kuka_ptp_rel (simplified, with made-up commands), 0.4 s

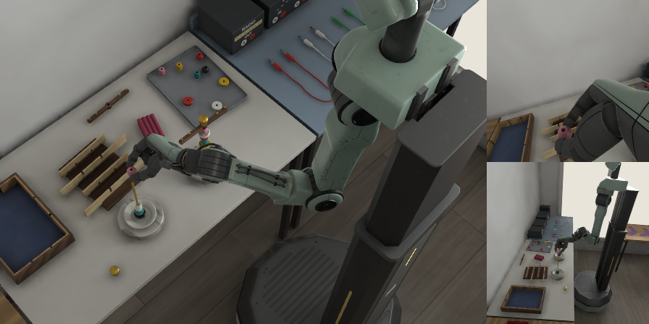R joints -55 -1 133 -33 -84 89, 454 350 269, 36 63 -69, 87 -49 1, 11, tips 20 34 148, 21 74 149, 9 54 76, -13 51 67. Torso joints 666. Base. Camera -325 785 1726, 35 -38 -85, -71 -70 2

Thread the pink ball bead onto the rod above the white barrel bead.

PTP_REL {A1 -1.25, A2 -0.79, A3 -1.32, A4 -0.57, A5 1.73, A6 1.81}
GRIP(0.0)
SET_thumb({thumb_x 0.1, thumb_y -4.4, thumb_z 1.1})
SET_index({index_x -1.1, index_y 4.9, index_z 2.4})
SET_middle({middle_x 0.0, middle_y -0.5, middle_z 1.1})
SET_ring({ring_x 0.0, ring_y 0.0, ring_z 1.0})
